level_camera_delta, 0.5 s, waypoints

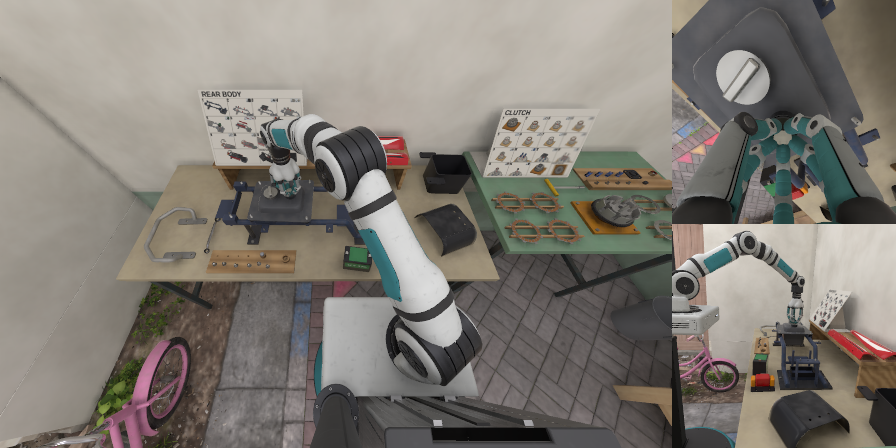R -184 673 599, 0 100 -1, 100 0 6, 17, tips 0 -18 146, 15 -7 146, 6 14 146, -10 12 146, -17 -2 147. Base. Head 0 57. Camera 906, 0 84 54, 100 0 0

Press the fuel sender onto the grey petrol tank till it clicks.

R500500500501500500514t500492499i508498499m507507499r495508499l492495499 B500500500
